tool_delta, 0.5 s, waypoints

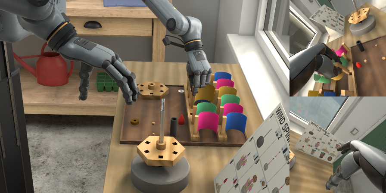R -70 433 832, 21 98 -7, 93 -22 -29, 96, tips 17 -13 122, 29 106 123, 6 107 125, -18 107 121. L 186 691 1364, -1 100 -6, -37 6 93, 0, tips 15 -36 123, 24 -57 124, 6 -44 65, -13 -41 57. Base. Camera 812, 1 47 88, 100 -2 0

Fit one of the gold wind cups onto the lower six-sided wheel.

R500500500t500500500i500500500m500500500r500500500 L536447424500500512500t504483494i499516493m500499498r500500500 B500500500
